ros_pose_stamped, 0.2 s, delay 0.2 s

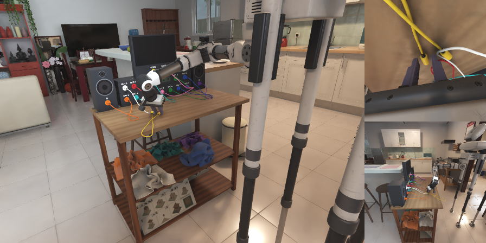R 728 181 819, 32 -43 -85, 81 59 1, 26. Base. Camera -242 671 1209, 77 -51 -39, -57 -82 -5
pose: {position: {x: 0.7280, y: 0.1811, z: 0.8189}, orientation: {x: 0.436, y: 0.856, z: -0.123, w: 0.249}}
gripper: {position: 0.0262}
base: {forward: 0.0000, left: 0.0000, turn_left: 0.000}

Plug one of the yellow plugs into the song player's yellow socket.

pose: {position: {x: 0.7291, y: 0.1792, z: 0.8146}, orientation: {x: 0.436, y: 0.856, z: -0.122, w: 0.249}}
gripper: {position: 0.0002}
base: {forward: 0.0001, left: 0.0000, turn_left: 0.000}
